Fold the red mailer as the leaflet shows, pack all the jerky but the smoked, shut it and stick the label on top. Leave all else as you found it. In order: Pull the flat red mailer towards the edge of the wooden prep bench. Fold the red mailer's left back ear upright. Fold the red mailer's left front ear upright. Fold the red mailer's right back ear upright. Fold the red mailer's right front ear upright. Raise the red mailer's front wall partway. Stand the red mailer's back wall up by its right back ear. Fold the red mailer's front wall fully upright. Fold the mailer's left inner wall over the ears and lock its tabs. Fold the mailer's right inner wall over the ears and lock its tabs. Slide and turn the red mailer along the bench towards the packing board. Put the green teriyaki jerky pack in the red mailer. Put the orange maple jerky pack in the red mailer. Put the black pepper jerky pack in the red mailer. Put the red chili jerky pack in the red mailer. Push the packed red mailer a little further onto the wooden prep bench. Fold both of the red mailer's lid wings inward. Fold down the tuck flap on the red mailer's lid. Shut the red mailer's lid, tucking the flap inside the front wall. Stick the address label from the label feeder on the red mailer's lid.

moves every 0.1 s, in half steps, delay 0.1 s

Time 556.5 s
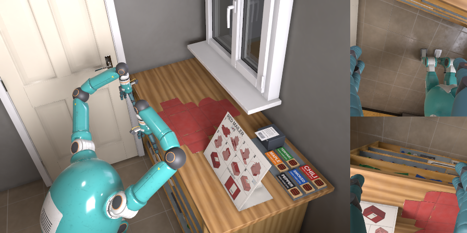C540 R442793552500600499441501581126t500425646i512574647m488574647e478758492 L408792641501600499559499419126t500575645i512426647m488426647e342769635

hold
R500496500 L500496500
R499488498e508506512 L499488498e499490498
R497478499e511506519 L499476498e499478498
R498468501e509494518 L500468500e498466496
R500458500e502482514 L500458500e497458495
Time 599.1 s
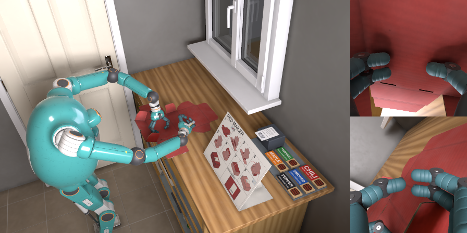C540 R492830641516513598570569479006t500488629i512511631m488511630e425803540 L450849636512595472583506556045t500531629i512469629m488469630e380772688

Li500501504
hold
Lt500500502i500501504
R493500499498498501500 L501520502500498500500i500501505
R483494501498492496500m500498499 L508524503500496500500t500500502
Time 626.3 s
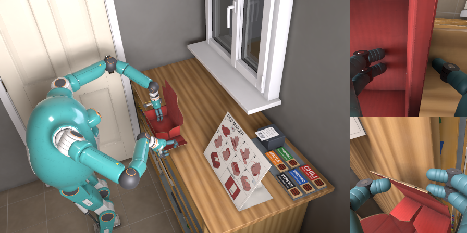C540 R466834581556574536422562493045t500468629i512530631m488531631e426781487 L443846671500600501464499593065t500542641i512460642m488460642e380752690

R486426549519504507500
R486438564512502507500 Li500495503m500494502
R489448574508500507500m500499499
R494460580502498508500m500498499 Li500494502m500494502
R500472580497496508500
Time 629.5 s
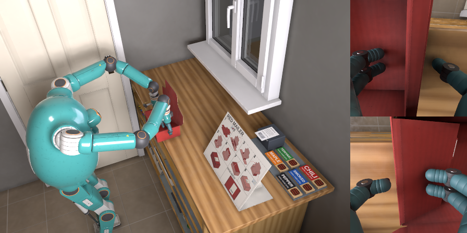C540 R460835621499600504461496592045t500468629i512529630m488531631e433782549 L443846671500600501464499593066t500542641i512459642m488459643e380752690

R502548504i500503502
R502544504i500501501 Lm500494502
R504528503i500499500m500499501
Ri500498499
hold
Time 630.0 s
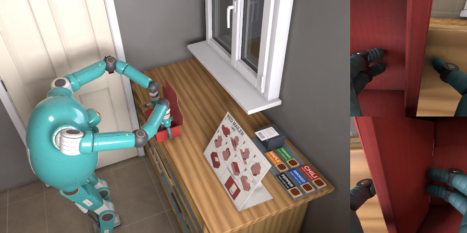C540 R460844622500600500464500593046t500468629i512532631m488532631e430785554 L443846671500600501464499593066t500542641i512459643m488459643e380752690

Rm500498500
Rt500506501i500497500m500499500
R505504496i500495500
R506508490t500506500i500499500
R506512490t500505497i500494497m500494498
R506514493t500507496i500491497m500491497
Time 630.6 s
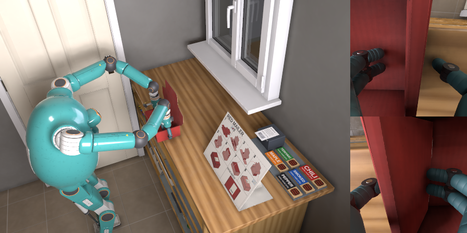C540 R460845621500600500464500593039t500474630i512531631m488531631e430785553 L443846671500600501464499593066t500542641i512459643m488459643e380752690

R506514493t500503498i500494498m500494498 Li500495502
R506512495m500496499
R505508496t500501501i500497500m500497500
Rt500503500i500496500m500496500
R505504496t500504499i500495499m500495499
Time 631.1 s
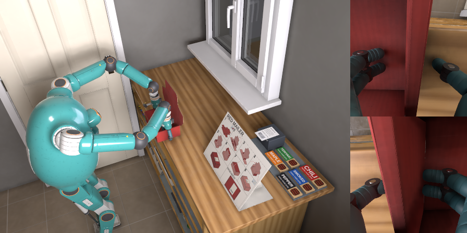C540 R461847620500600500463500593029t500479628i512525629m488525629e430786552 L443846671500600501464499593066t500542641i512459643m488459643e380752690

Rt500504499i500494499m500494499 Lm500494501
Rt500504499i500494499m500494499
R503502501500500500500t500504498i500493498m500493498 L503502501500500500500
Rt500505498i500493498m500493498
Rt500506498i500493498m500493498 Li500497501m500499500
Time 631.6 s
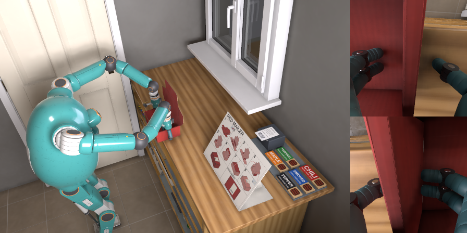C540 R461847620500600501463499593024t500481627i512522629m488522629e430787551 L443846672501600499464501593070t500542641i512456644m488455644e379752691

Rt500507497i500493498m500492498 Li500499500m500504499
Rt500508497i500492498 Li500501500m500505499
Rt500509496i500491497m500491497
R500504500 L499512498504500503500i500502499
Rt500511495i500490496m500490496 L496522497504500505500i500503499
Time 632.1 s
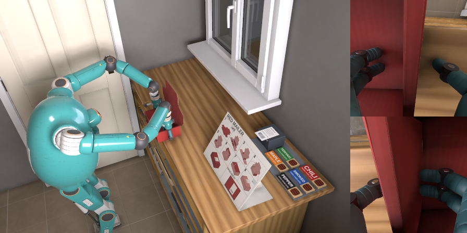C540 R461847619500600501463499593023t500481628i512521630m488521630e431786551 L443846671500600501464499593068t500542641i512456644m488458643e379752690

R501506497498500501500 L495526498504500503500
Rt500511494i500490496m500490496 L495524503504500503500i500502500
R502504499t500511494i500490496m500490496 Li500501501
R502504499
R501504497t500512494i500490496m500490496 Li500501502
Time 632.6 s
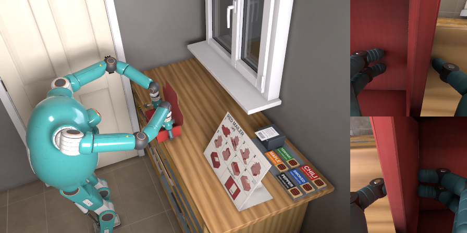C540 R461847619500600500463500593016t500484627i512518629m488518629e430786551 L444847670500600501464499593066t500542641i512459641m488460642e380753689

hold
R500502500502500499500t500512494i500490496m500490496 Lm500498502
R500502500504500498500t500512494i500490496m500490496
Rt500513494i500490496m500490496
Rt500512493i500490496m500490496 Li500501503m500497502
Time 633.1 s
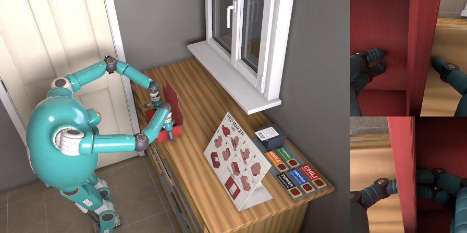C540 R462848617501600502464499593005t500490626i512512628m488512628e431787549 L444847670500600501464499593065t500542641i512459642m488460642e380753689

Rt500512493i500490496m500490496
Rt500513492m500489495
R498502505503500501500t500513493i500490495 Lm500496502
R501502506509500500500t500510495i500493497m500492497
R503500505520500499500t500507497i500495498m500494498
R503500505528502498500t500506498i500496498m500496498 L493524503
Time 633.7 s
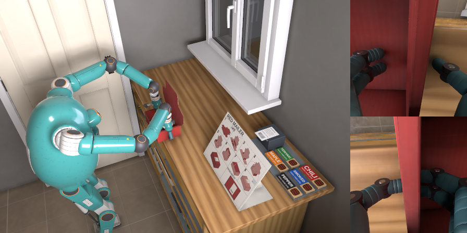C540 R462847618501600506463495593005t500490627i512512629m488512630e431788548 L444846671500600501464500593066t500542641i512459643m488460643e380753690

R503500505533502495500t500505498i500497499m500497498 Lm500495501
R503500505536504496500t500504499i500497499
R503500505536504496500t500503499i500497499
R502500508536504496500i500497498m500496497
R502502508534506497500t500503500i500498498 Lm500494501
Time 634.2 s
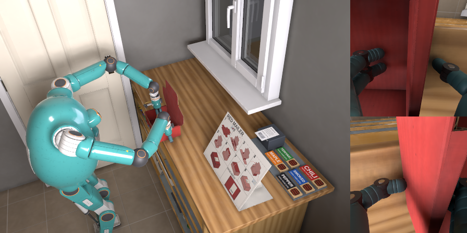C540 R462847618505594535465469588007t500489627i512513630m488514631e431796531 L444846671501600501464500593066t500542641i512459643m488460643e380753690

R501502506528506498500t500503500m500496497
R502502508520504499500
R502504508513502500500
R502508508t500503501i500497499m500494496 Lm500493501
R502514508
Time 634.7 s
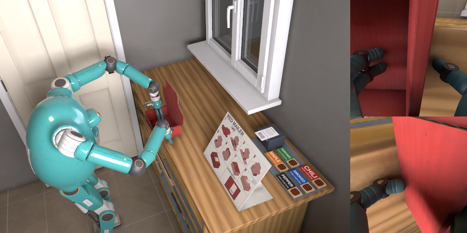C540 R462847618507586551468454583010t500488626i512514630m488515632e427802522 L444846671501600501464499593066t500542641i512459643m488460643e380753690

R502518508
R501522506t500502502
R501528506
R501530506t500503501m500495497
R501534506
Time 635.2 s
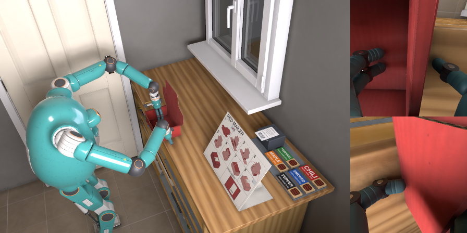C540 R462847619508586551468454583010t500488626i512514630m488515631e427802522 L444846671501600501464499593066t500542641i512459643m488459643e380753689

Lm500493500
R501534506
hold
hold
Li500500502m500497501
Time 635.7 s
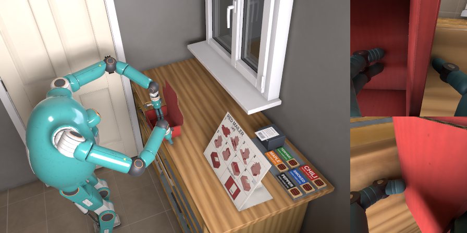C540 R462848619508586550468454583010t500488625i512514630m488515631e427802522 L444846670501600501463500593067t500542641i512459642m488456642e380753689

R501530506501500502500t500502501i500497499m500496498 Lm500498501
R500516509494498501500t500501501i500499500m500499500 Lm500499501
R497502512486496502500t500499500i500501500m500501500 Lt500497497i500505494m500506494
R496492515475494503500t500497500i500503500m500503500 L494518505t500495494m500508494
R496482515469494504500t500496501i500504500m500504500 L494512507t500496494i500505494m500508494
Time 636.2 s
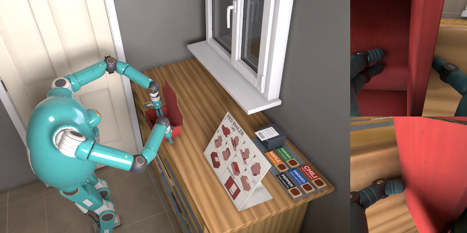C540 R462848619506590542467462586011t500487625i512514630m488516631e428800525 L444847670500600500464500593064t500540640i512461639m488458639e380753690

R498472510462494505500t500495501i500506500m500505500 L499506507503500501500t500497495i500505493m500509493
R496470506462496505500t500486504i500511501m500511500 L505502502497498499500i500505494m500507494
R496456506470498503500i500510500m500509499 L505498502i500504496m500505496
R497440504479498501500t500491503i500507500 L500496504498500501500t500499498i500504499m500505499
R497422499479500503500 Lt500497497i500505500m500505500
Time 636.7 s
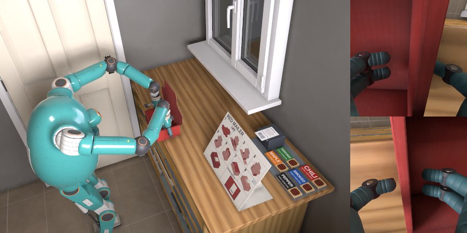C540 R461837621502599513464488592035t500473629i512526631m488527631e433787543 L444847672500600500463500593050t500536633i512469631m488469631e380754690

R497412488481500502500 Lt500496497i500505500m500505500
R490414460487500500500t500499500 L497506499500500500500t500496498i500505500m500505500
R484424430494500496500e524456433 Lt500496499i500505500m500505500
R480432407499500494500e528440396 Li500505500m500505500
R477436396501502493500e520430380 Lt500494500i500505500m500505500
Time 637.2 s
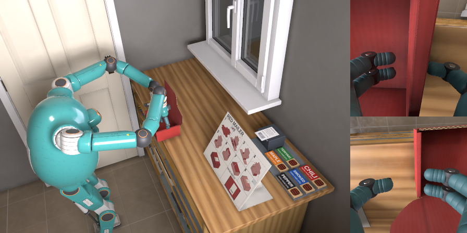C540 R459814610504600502463500593040t500471630i512528631m488528630e437773542 L444846672500600500463500593037t500531630i512476631m488476631e379753690

R473442393502502495500e508440381 Lt500494500i500505500m500505500
R474440395503500496500e497454386 Lt500495500i500505500m500505500
R476438394502500495500e484446388 Lt500496500i500505500m500505500
R475438392504502494500e473442387 Lt500496500i500505500m500505500
R474436395504502494500 Lt500495500i500505500m500505500
